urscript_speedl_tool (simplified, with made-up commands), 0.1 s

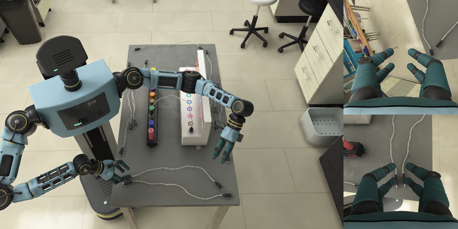R -220 1191 510, 66 73 14, 12 8 -99, 19, tips 19 -17 131, 19 18 131, -19 17 131, -19 -17 131. L 199 1015 507, -35 71 -61, 39 71 59, 28, tips 19 22 131, 19 -22 131, -19 -22 131, -19 22 131. Base. Camera 1306, 0 82 58, 100 0 0

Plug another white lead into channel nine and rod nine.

right: speedl(in_tool([-0.035, -0.026, 0.005, -0.01, -0.68, -0.07]), a=5)
right: rq_move(212)
right: set_thumb([0.000, 0.000, 0.000])
right: set_index([0.000, 0.000, 0.000])
right: set_middle([0.000, 0.000, 0.000])
right: set_ring([0.000, 0.000, 0.000])
left: speedl(in_tool([-0.046, 0.097, 0.128, -0.65, 0.05, 0.31]), a=5)
left: rq_move(192)
left: set_thumb([0.000, 0.000, 0.000])
left: set_index([0.000, 0.000, 0.000])
left: set_middle([0.000, 0.000, 0.000])
left: set_ring([0.000, 0.000, 0.000])
set_base([0.000, 0.000, 0.00])
